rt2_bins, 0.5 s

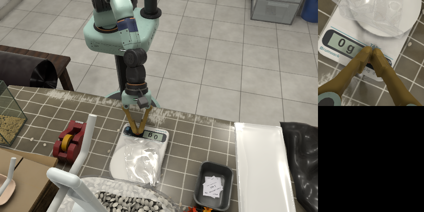R 445 227 55, 50 13 -86, 25 -97 0, 0. Camera 884 392 737, -62 -14 -77, -23 97 1

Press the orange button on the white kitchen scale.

0 129 128 119 126 128 128 254
